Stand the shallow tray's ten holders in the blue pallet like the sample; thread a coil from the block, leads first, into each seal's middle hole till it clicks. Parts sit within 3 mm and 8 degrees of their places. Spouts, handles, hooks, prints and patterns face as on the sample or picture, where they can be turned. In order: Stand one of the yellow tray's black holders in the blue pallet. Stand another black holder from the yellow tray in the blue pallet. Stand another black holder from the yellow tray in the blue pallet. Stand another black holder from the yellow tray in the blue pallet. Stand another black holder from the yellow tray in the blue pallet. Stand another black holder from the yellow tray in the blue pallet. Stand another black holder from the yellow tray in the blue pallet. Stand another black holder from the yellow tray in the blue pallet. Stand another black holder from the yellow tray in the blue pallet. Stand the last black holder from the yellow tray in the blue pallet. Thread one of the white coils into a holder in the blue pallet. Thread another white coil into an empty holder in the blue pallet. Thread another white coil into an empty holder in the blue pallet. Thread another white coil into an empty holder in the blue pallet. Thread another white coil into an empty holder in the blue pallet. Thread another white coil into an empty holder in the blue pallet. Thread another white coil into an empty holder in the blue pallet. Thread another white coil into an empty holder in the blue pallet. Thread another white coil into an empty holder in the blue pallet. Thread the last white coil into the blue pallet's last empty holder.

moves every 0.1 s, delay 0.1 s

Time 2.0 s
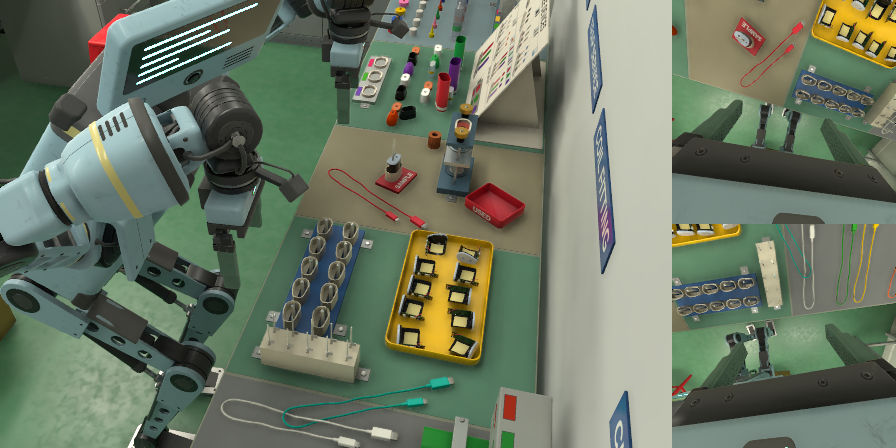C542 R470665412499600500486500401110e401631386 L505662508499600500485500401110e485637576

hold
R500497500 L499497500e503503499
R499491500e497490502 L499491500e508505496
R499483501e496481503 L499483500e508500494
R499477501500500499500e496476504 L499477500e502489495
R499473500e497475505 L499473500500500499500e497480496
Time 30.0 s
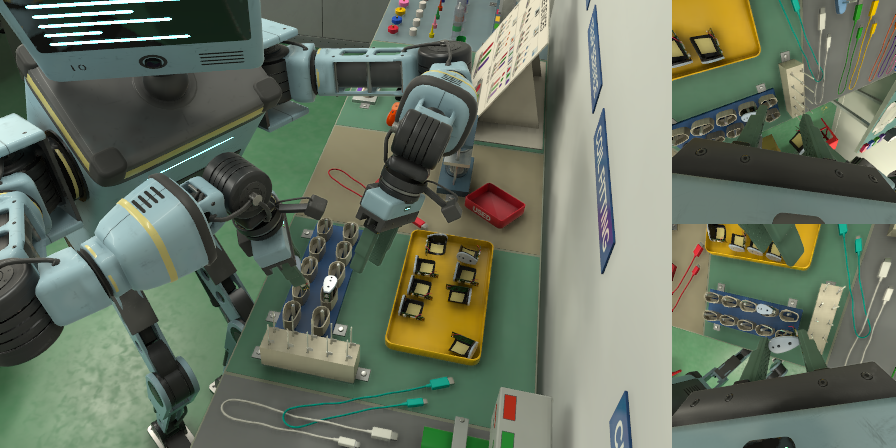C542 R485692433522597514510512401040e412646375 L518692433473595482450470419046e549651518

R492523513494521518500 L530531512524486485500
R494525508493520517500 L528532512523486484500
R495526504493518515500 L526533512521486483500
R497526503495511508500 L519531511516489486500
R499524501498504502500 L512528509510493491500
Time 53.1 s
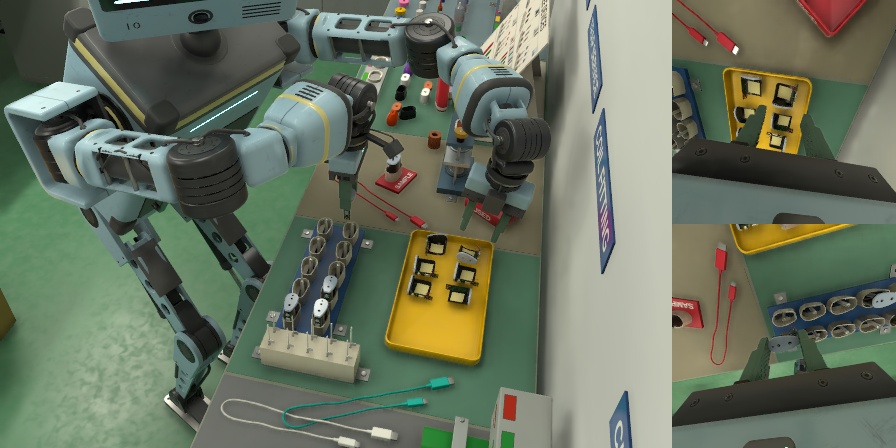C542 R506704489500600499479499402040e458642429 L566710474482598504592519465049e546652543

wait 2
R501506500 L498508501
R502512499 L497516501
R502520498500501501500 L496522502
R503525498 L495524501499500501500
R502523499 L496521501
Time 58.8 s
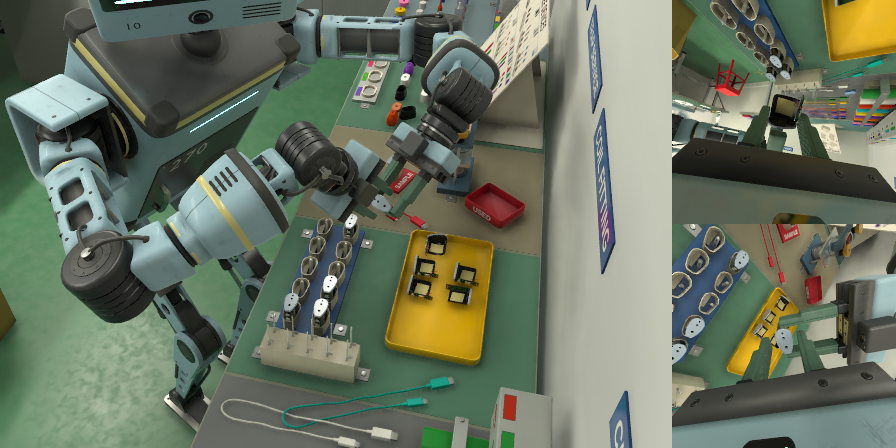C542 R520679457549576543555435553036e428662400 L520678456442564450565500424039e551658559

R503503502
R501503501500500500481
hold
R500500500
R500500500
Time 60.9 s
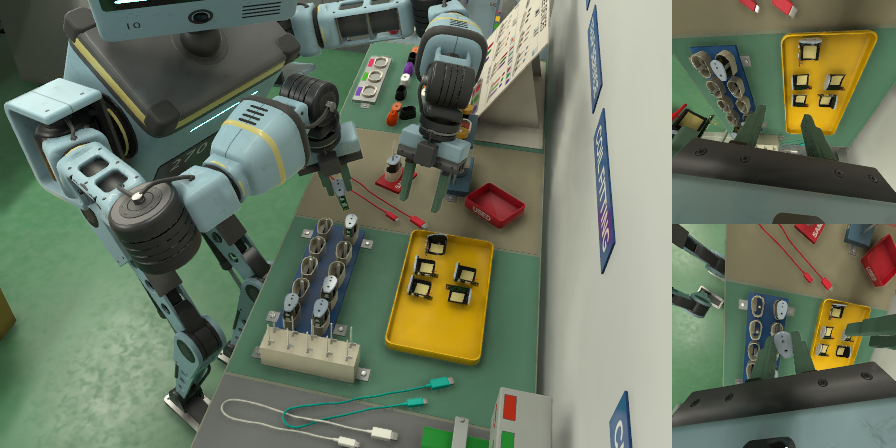C542 R500692484516598513598482508022e448645416 L539696477490597479590499457050e549643565

R486531522491524515500 L517531517514484482500
R492534513494516510500 L513529511510488486500
R497532505497507504500 L509525506505493491500
R499524501499502501500 L505519503503496495500
R499515500 L503513501
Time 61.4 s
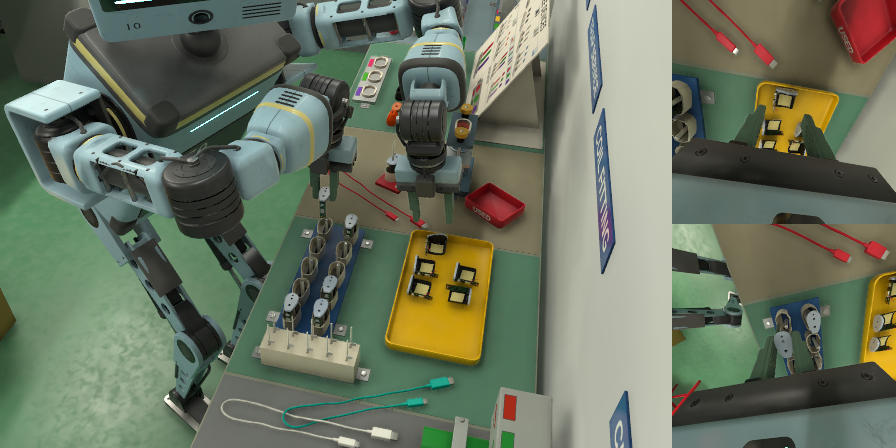C542 R495709492499600499598500479022e457649425 L547713483519598499596481477050e549643559

R500507500 L501507500500500500500
R500504500 L500504500
R500502500 L500502500
R500501500
hold
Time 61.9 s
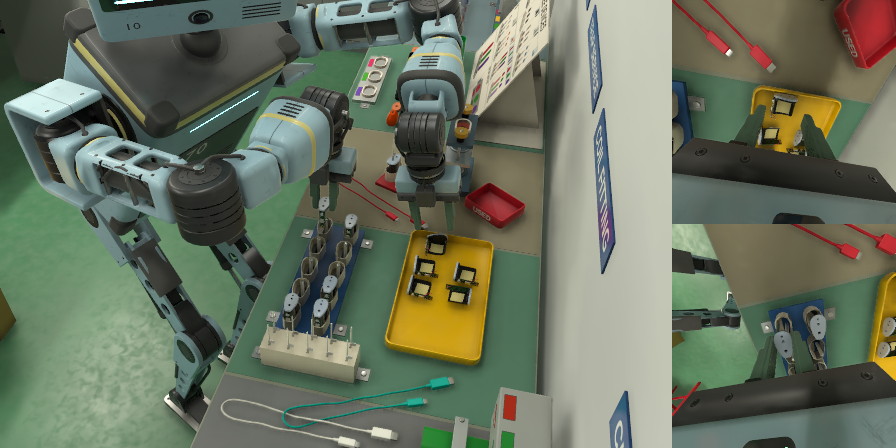C542 R495711492500600499598500479022e457650425 L547715484519598499596481477050e549644559

hold
R500505500500501501500 L502508500500499500500
R500510500499502501500e502501502 L504516500500498500500e501506498
R501513500 L504519500e501507497
R501514500 L503516500e501507498
R499513500 L502513500e501506499
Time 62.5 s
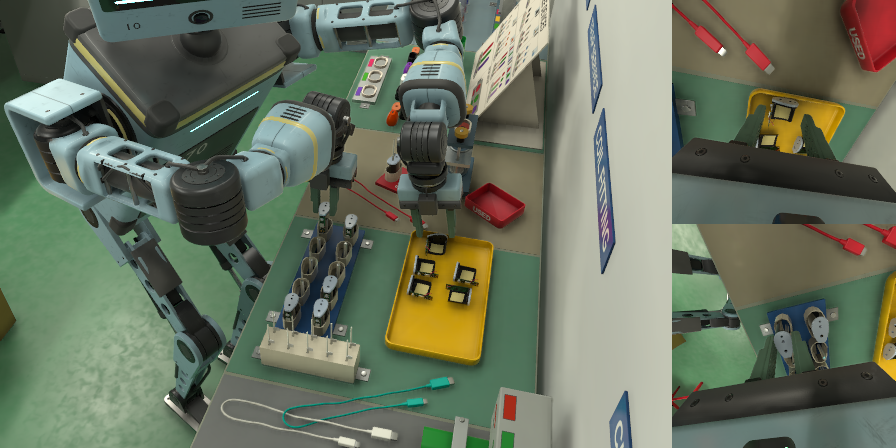C542 R495716492499600498597501478022e458652426 L549721483519598499596481479050e549647557

R499509500 L502509500e500503497
R499506499 L502506500e500502498
R499505500500500500511 L501505500500500500483
hold
R500502500 L500500500
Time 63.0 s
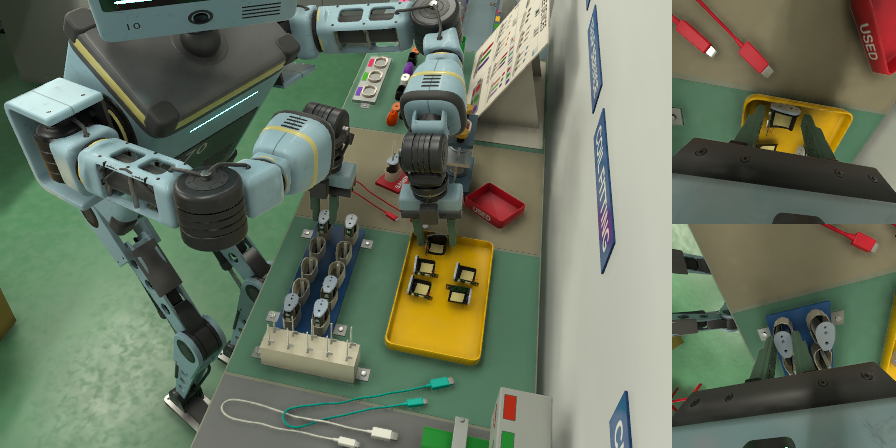C542 R495720492499600498597501478033e458654426 L550726483519598499596481479040e550649557

hold
R500499500 L500498500
R500494500 L498491500
R500487500 L496483500500499501500
R500479500501498499500 L494477499497491504500
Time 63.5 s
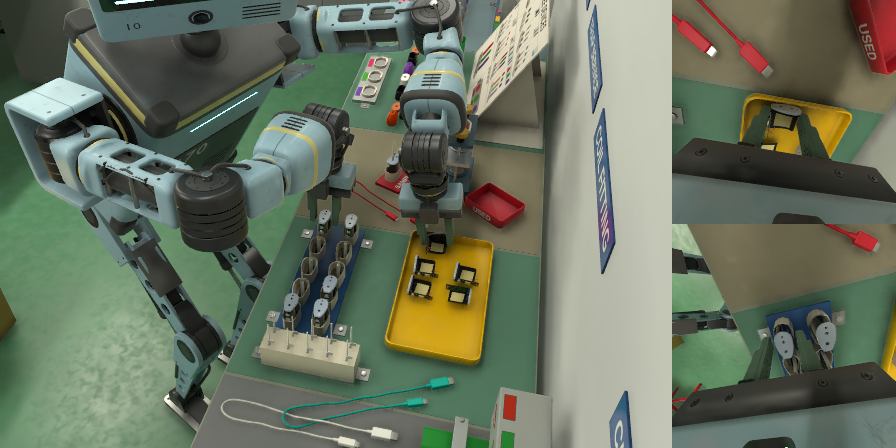C542 R495718492499600498597501478033e458653425 L549723483519598499596481479039e549647558

R501472499503494497503 L493476498493482507500
R503466496505489493500 L493478497491477509500
R506463492507484490500e480487480 L493481495491474510500
R508464485507482488500 L492483494492472512500
R510467479507483487500 L491484493492473513500
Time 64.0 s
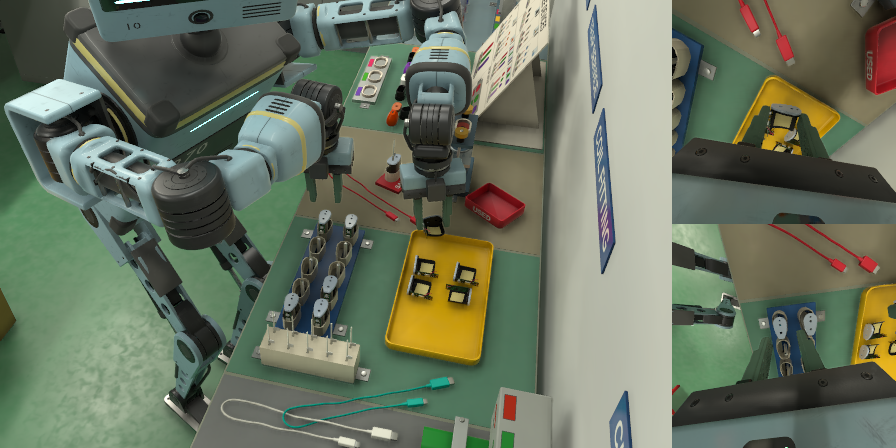C542 R497701490510599508599490497036e449647417 L545711482506599490598496519039e550645564

R511471475506483487500 L491485492493473514500
R512474472505483487500 L491485491495473514500e500498506
R513476470504483486500 L490485490496473515500e499495503
R512476469504483485500 L489486490497473515500e500499503
R512476469503483484500 L490486489498474516500e500500501
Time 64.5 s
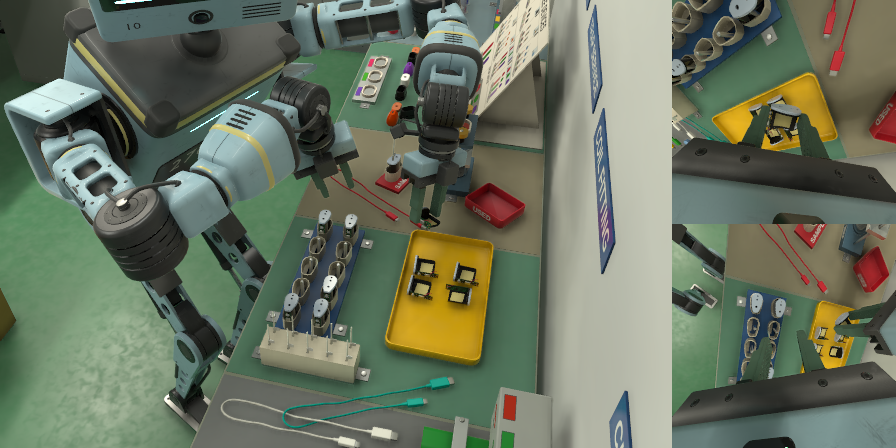C542 R504684473531591527588461529036e434651404 L539701477485596477568527568039e550644566

R513476469502484484500 L490487489499474517500
R513476469502485483500 L489486488500474518500
R513477470501486483500 L489487488500475518500
R513482473500489487500e487505494 L488487488502476518500
R513487479500493491500 L489487489503476519500
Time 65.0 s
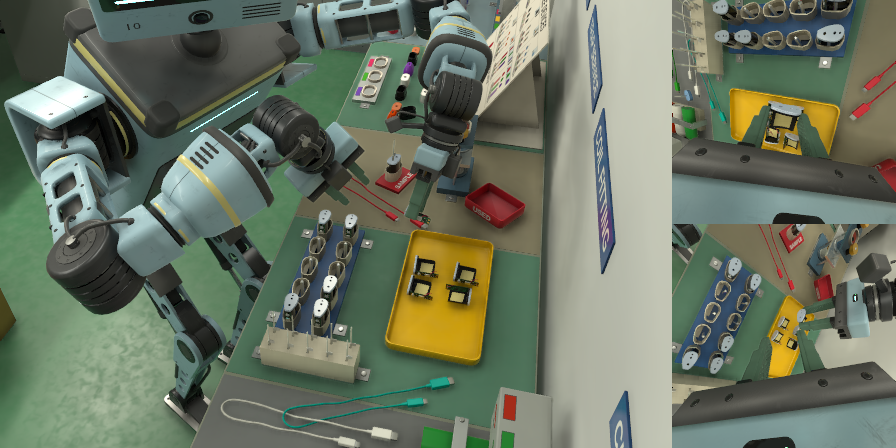C542 R510673458547579539564439547036e423657398 L534695471469589467522541589039e550644566

R512495488 L489487488503476520500
R511503496500499499500 L489488488504477521500
R508506500 L489487488506478521500
R504505501 L489486488507479522500
R502503501 L489486488507480522500
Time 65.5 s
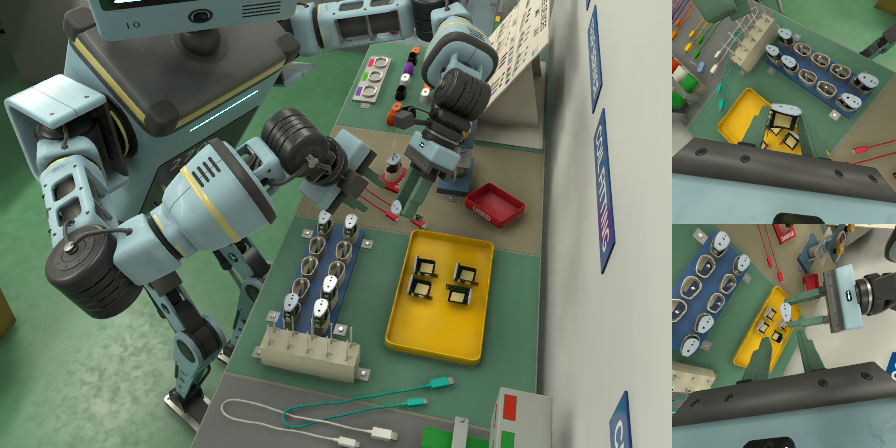C542 R516672454549577542558436550036e424658398 L528687464453578457467530590039e550645564

R501502501 L489486489507480522500
L490487490507483519500
R500501501 L491488490506488515500
L493490491504493509500
L494493493
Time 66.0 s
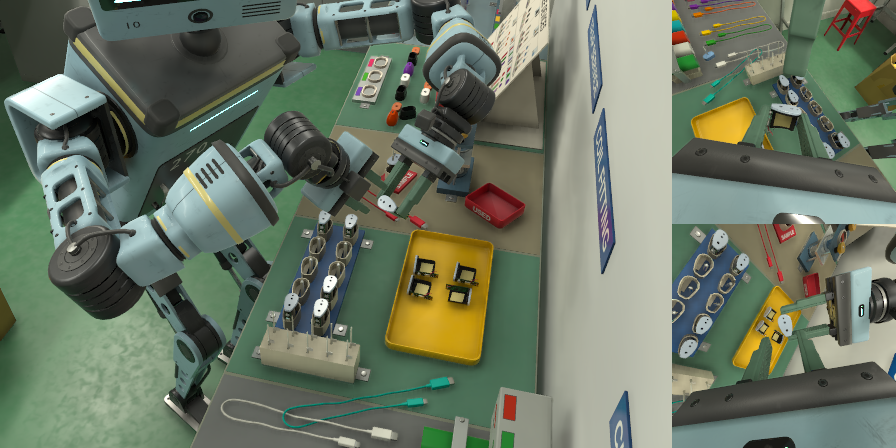C542 R516673454549577542558436550036e425658399 L522680458442565451436501577039e550645562

L496495495
L498497497499500500500
L499498499
hold
L500500500
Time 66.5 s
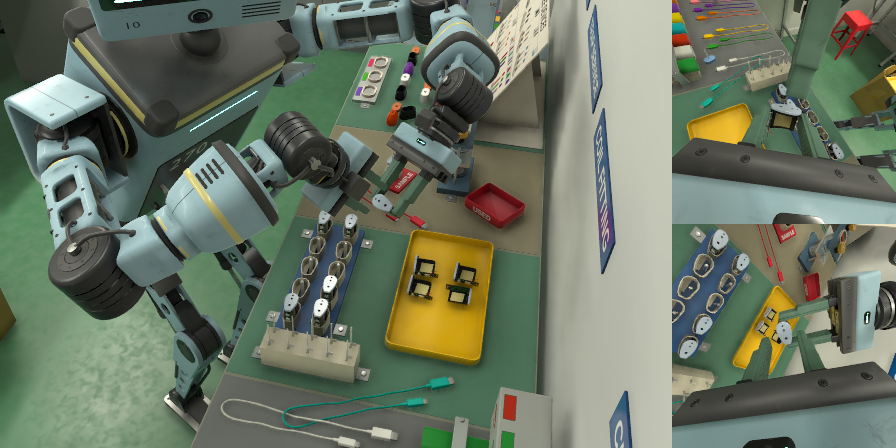C542 R516673454549577542558436550036e425658399 L520678456442564450435500576039e549645561

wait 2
R504506503499499500500
R507512506498499500500
R508513507498499500500
R507510506
R505507504
